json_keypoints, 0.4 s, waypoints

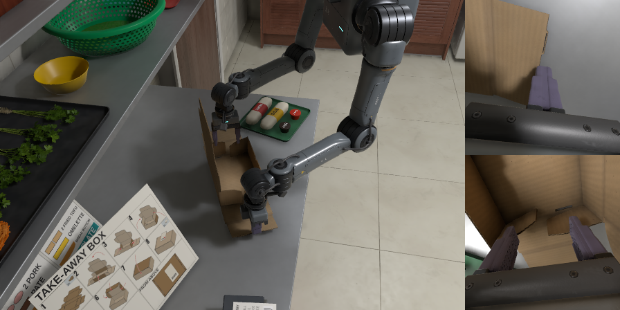R 455 -24 87, 1 0 -100, 100 -2 1, 74. L 422 384 49, 0 0 -100, -7 100 0, 0. Base. Camera 577 1242 1155, -8 -74 -67, -99 15 -5
{"right": {"points": [454.3, -23.4, 206.7, 408.4, -22.8, 86.3, 502.0, -24.3, 87.0]}, "left": {"points": [422.4, 383.7, 168.9, 421.7, 393.9, 48.9, 423.2, 373.9, 48.8]}, "base": [0.0, 0.0, 0.000]}

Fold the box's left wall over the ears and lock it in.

{"right": {"points": [451.6, -25.7, 199.1, 404.6, -25.4, 79.1, 498.6, -26.3, 79.1]}, "left": {"points": [421.4, 381.6, 144.6, 420.8, 391.6, 24.6, 422.3, 371.3, 24.6]}, "base": [-0.1, -0.2, 0.000]}
